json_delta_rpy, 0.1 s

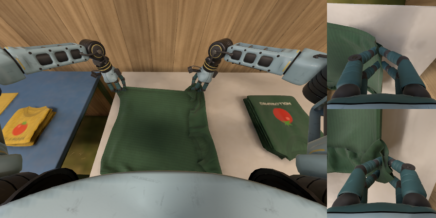R 537 -179 121, 0 17 -99, 100 0 0, 0, tips 18 0 130, 19 11 132, -19 8 132, -19 -8 132. L 535 233 121, 1 -17 -98, 100 0 0, 0, tips 19 0 129, 19 -12 133, -19 -7 132, -19 5 131. Base. Head 0 58. Camera 123 0 573, 53 0 -85, 0 -100 0

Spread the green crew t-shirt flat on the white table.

{"right": {"position": {"x": 8.8, "y": -0.3, "z": -0.3}, "rotation": {"roll": -0.5, "pitch": -2.2, "yaw": -0.3}}, "left": {"position": {"x": 8.7, "y": -0.5, "z": -2.4}, "rotation": {"roll": 0.5, "pitch": -1.5, "yaw": 0.0}}}
